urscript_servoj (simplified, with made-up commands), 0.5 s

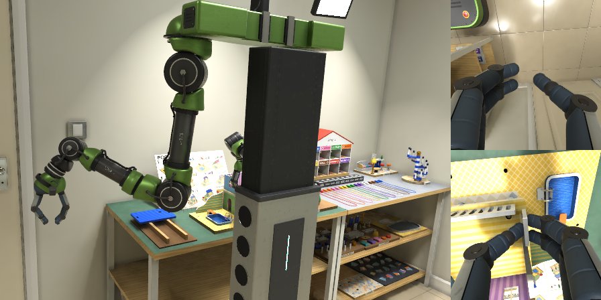R joints 3 0 110 -35 -105 -103, 453 -283 159, 0 11 -99, 1 99 11, 0, tips 0 -8 145, 12 8 146, -12 7 146. L joints 53 -1 118 -17 -81 -155, 306 570 208, 0 0 -100, 17 99 0, 18, tips 0 18 146, 12 -17 147, -12 -17 147. Torso joints 744. Base. Camera -938 772 680, 81 -56 -19, -56 -83 5
right: servoj([0.0480, -0.0025, 1.9131, -0.6081, -1.8314, -1.7944])
right: rq_move(255)
right: set_thumb([0.000, -0.008, 0.145])
right: set_index([0.012, 0.008, 0.146])
right: set_middle([-0.012, 0.007, 0.146])
left: servoj([0.9208, -0.0244, 2.0663, -0.3049, -1.4103, -2.7133])
left: rq_move(218)
left: set_thumb([0.000, 0.018, 0.146])
left: set_index([0.012, -0.017, 0.147])
left: set_middle([-0.012, -0.017, 0.147])
set_torso([0.744])
set_base([0.000, 0.000, 0.0000])

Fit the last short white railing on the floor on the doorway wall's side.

right: servoj([0.0342, -0.0024, 1.8898, -0.6366, -1.8050, -1.7923])
right: set_thumb([0.000, 0.004, 0.140])
right: set_index([0.012, -0.002, 0.141])
right: set_middle([-0.012, -0.006, 0.139])
